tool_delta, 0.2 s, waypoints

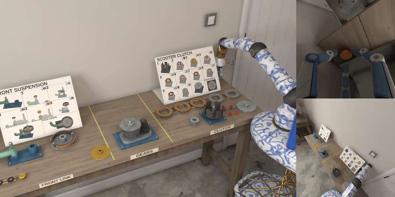R 454 1126 1948, -13 99 2, -63 -7 -77, 48, tips 0 -32 146, 27 16 147, -28 16 147. Base. Camera 1162, -1 56 83, 100 2 0

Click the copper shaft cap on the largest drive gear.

R500501511500500500497t500502501i497499500m503498500
